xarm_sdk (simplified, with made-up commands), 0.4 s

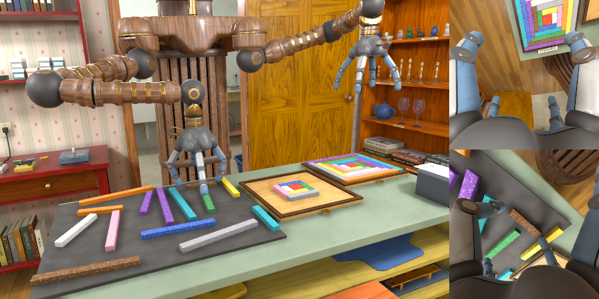R 498 -129 41, 0 0 -100, 13 99 0, 110, tips 0 -65 179, 146 0 157, 0 65 179, -146 0 157. L 465 553 297, 0 0 -100, 57 -82 0, 195, tips 0 110 179, 110 0 179, 0 -110 179, -110 0 179. Camera 1461 -349 418, -91 30 -27, 32 95 -4
right.set_servo_cartesian([498.2, -129.4, 41.3, 180.0, 0.0, 172.6])
right.set_gripper_position(480)
right.move_thumb(0.0, -65.0, 179.0)
right.move_index(145.7, 0.0, 157.1)
right.move_middle(0.0, 65.0, 179.1)
right.move_ring(-146.3, 0.0, 157.1)
left.set_servo_cartesian([465.0, 553.0, 297.4, 179.9, 0.1, 34.8])
left.set_gripper_position(850)
left.move_thumb(0.0, 109.7, 178.8)
left.move_index(109.8, 0.0, 178.8)
left.move_middle(0.0, -109.7, 178.9)
left.move_ring(-109.8, 0.0, 178.8)

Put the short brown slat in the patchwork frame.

right.set_servo_cartesian([497.9, -129.4, 32.6, 180.0, 0.0, 172.6])
right.set_gripper_position(481)
right.move_thumb(0.0, -65.3, 179.0)
right.move_index(145.3, 0.0, 157.6)
right.move_middle(0.1, 64.9, 179.2)
right.move_ring(-146.2, 0.0, 156.9)
left.set_servo_cartesian([465.1, 553.4, 297.1, 179.9, 0.1, 34.8])
